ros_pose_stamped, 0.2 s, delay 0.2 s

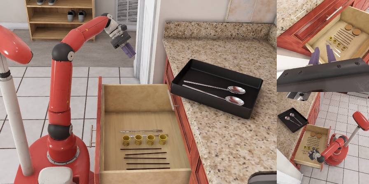R 359 -363 887, -41 -61 -68, -83 56 0, 24. Camera -1054 -239 1666, 80 -10 -59, -8 -100 5
pose: {position: {x: 0.3594, y: -0.3632, z: 0.8870}, orientation: {x: 0.428, y: -0.810, z: 0.189, w: 0.355}}
gripper: {position: 0.0241}

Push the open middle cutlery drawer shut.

pose: {position: {x: 0.4071, y: -0.2815, z: 0.8377}, orientation: {x: 0.433, y: -0.799, z: 0.193, w: 0.369}}
